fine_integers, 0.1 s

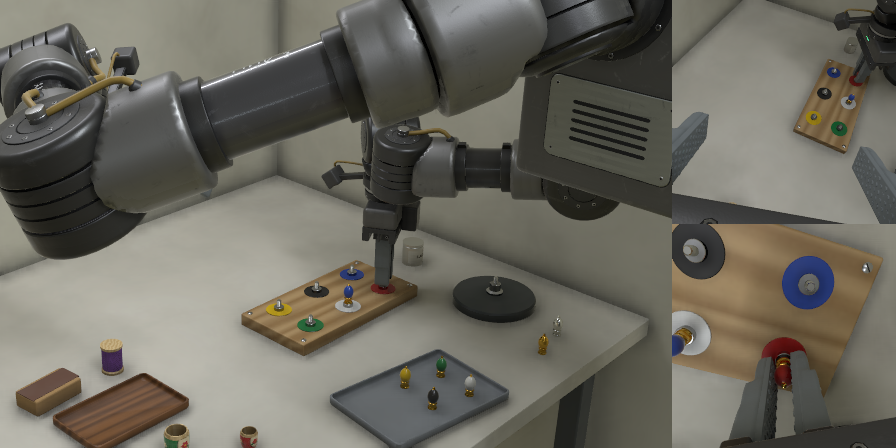R 520 -149 43, -1 0 -100, 47 -88 0, 12. L 589 198 278, 28 -74 -61, -96 -26 -11, 110. Base. Camera -351 988 771, 59 -69 -42, -75 -66 3
52045,-14909,4289,-30472,-7571,88,1222,58934,19833,27834,19266,-15521,10482,11000,0,0,0

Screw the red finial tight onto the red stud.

52059,-14895,4175,-30437,-7703,92,2722,58978,19821,27814,19269,-15522,10478,11000,-4,-2,1
